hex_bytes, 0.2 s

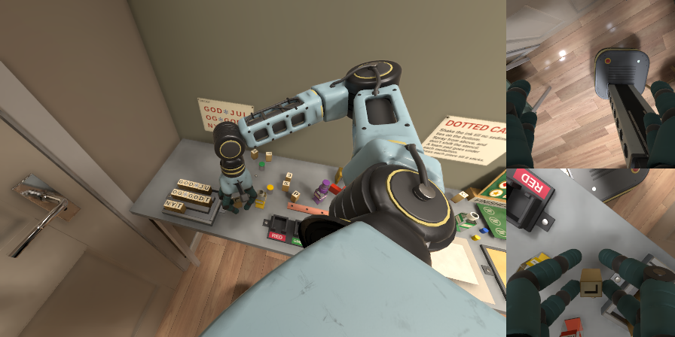R -41 506 288, 6 99 -14, -93 0 -37, 15, tips 19 -16 131, 19 16 131, -19 19 132, -19 -18 132. L -345 295 -100, 0 100 0, 70 0 71, 112, tips 19 66 131, 19 -66 131, -19 -66 131, -19 66 131. Base. Head -46 50. Camera 592, 0 77 64, 100 0 0

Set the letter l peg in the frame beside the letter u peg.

6048577DA89D7CD347DBB8008008008008008008007ED7F78008008008067FE802800800800000800800800800800800800800800800800800800800800800800
